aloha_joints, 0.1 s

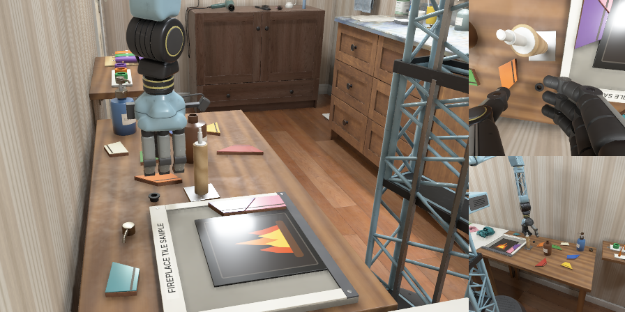R joints 18 64 -4 114 -53 3 -44, 548 -215 94, -2 -9 -100, 21 97 -10, 60, tips 0 -82 176, 30 2 172, 0 2 172, -30 1 172. Torso joints 784. Camera 825 638 514, -43 -81 -41, -89 46 1
[0.307, 1.109, -0.066, 1.993, -0.919, 0.045, -0.776, 0.39, 0.000, -0.082, 0.176, 0.030, 0.002, 0.172, 0.000, 0.002, 0.172, -0.030, 0.001, 0.172, 0.784]

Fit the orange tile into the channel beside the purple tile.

[0.430, 1.113, -0.051, 1.972, -0.983, 0.056, -0.855, 0.40, 0.000, -0.082, 0.175, 0.030, 0.002, 0.172, 0.000, 0.001, 0.173, -0.030, 0.001, 0.172, 0.784]
